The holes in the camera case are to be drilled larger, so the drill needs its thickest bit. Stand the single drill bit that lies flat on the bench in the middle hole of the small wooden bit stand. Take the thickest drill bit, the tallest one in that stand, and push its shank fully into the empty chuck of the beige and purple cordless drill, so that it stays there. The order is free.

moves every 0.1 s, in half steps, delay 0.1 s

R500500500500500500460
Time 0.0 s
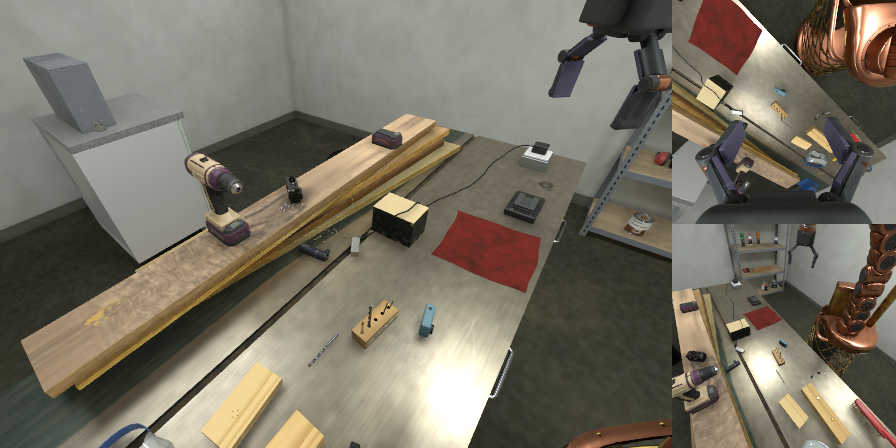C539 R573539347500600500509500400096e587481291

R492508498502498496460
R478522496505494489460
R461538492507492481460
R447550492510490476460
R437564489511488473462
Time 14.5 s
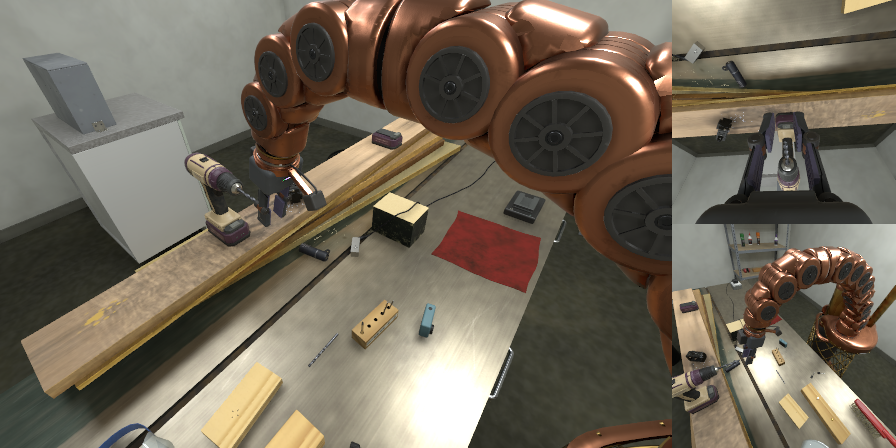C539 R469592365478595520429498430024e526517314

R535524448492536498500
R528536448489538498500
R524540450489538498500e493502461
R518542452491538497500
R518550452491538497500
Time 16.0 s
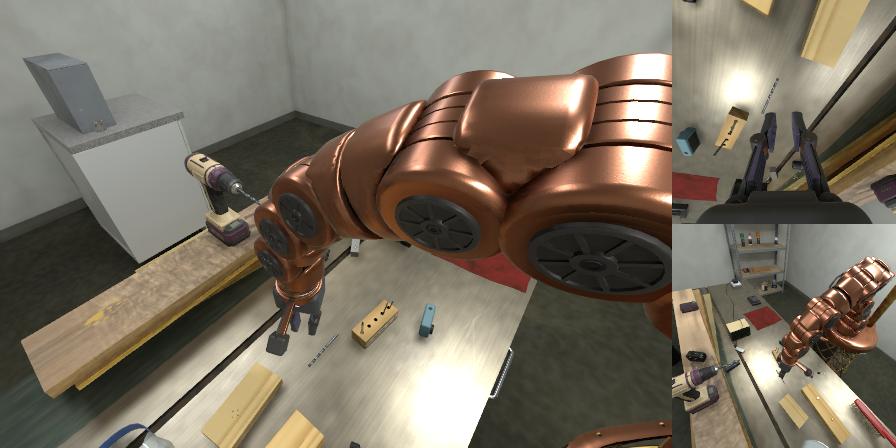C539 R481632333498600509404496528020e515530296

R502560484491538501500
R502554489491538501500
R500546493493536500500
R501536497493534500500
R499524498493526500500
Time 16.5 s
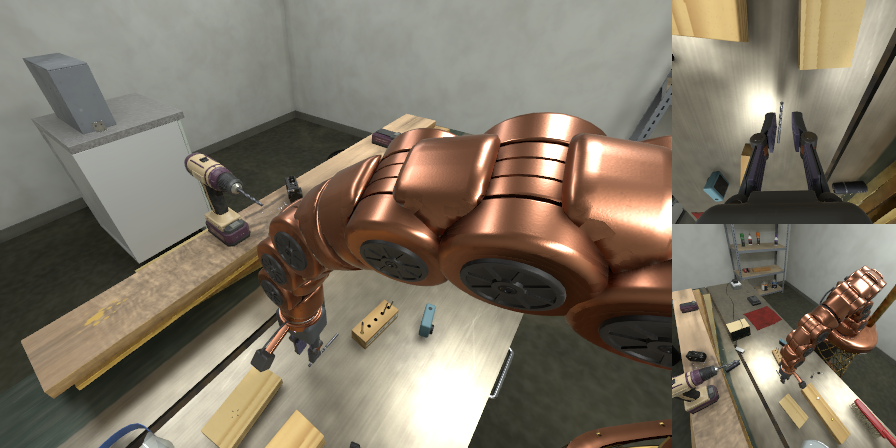C539 R481646330500600502419499559020e511539300

R500516500496518501500
R500508500498510501500
hold
hold
hold
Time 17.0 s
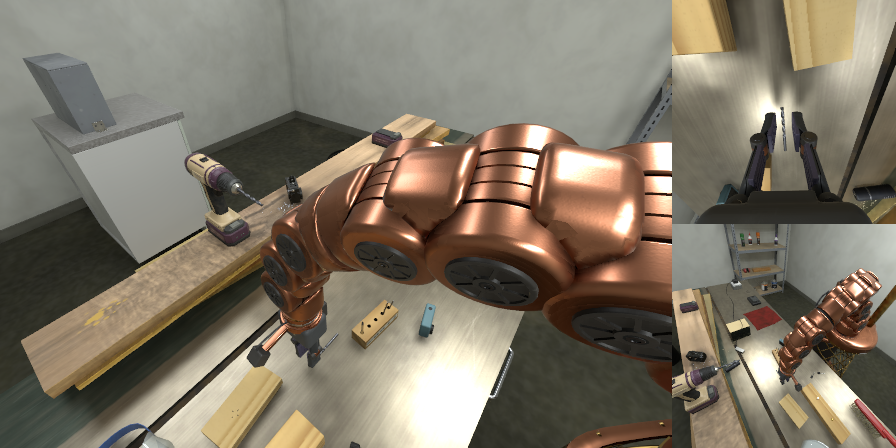C539 R481648330500600500424500566020e511541302

R501516497500498500495
R502530496500498500494
R501532497
R502526499
R502522499
R502516499
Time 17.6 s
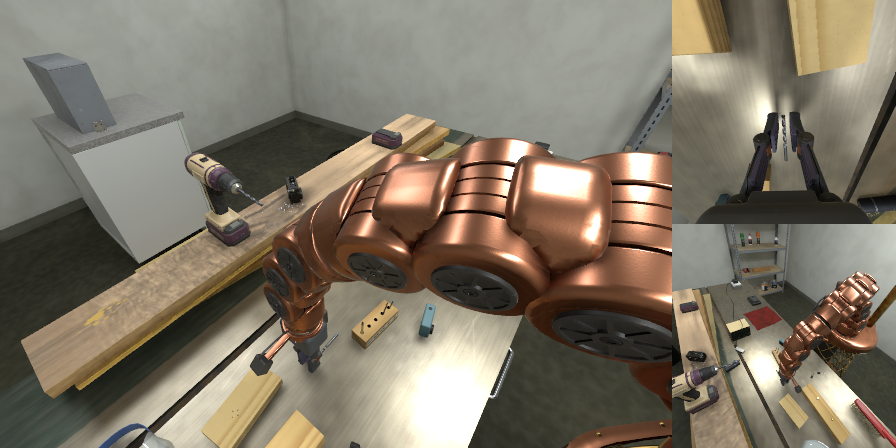C539 R481655329500600500424500565014e509546303

R500508500
R500506500500498500493
R500506500500498500493
R500506500500500500493
R498506501500500500488
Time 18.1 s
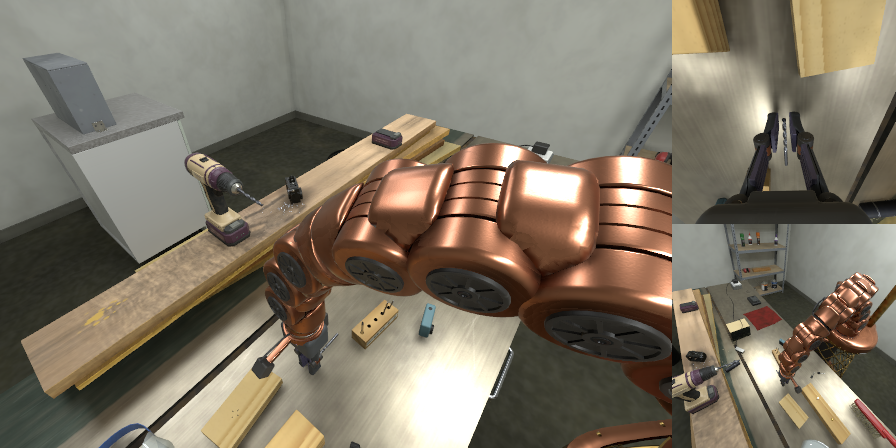C539 R482655329500600500423500564009e509546303

hold
R500504500
hold
hold
hold
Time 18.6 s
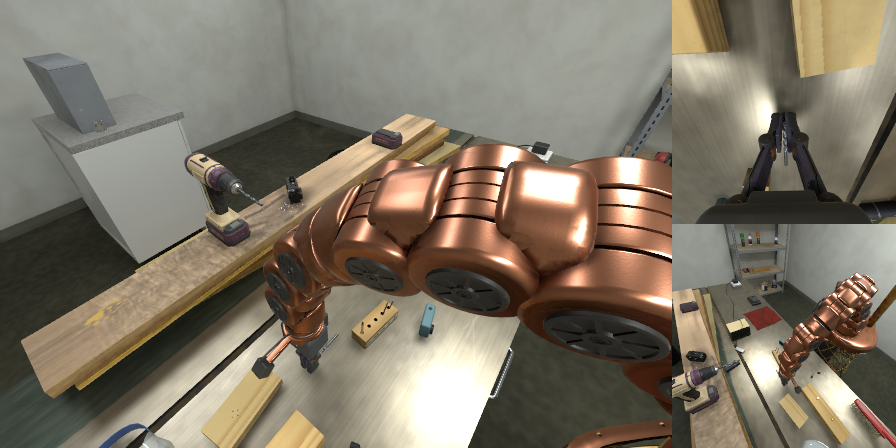C539 R481656329500600500423500564004e509546303

hold
R500494500
R500484500
R500470500
R500462500
R500466500
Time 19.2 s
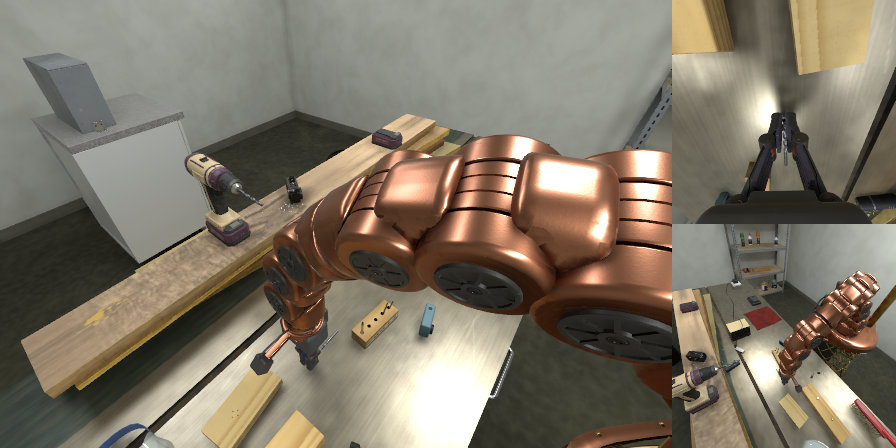C539 R482650329500600500423500564004e510542302

R500476500
R498488501
hold
hold
hold
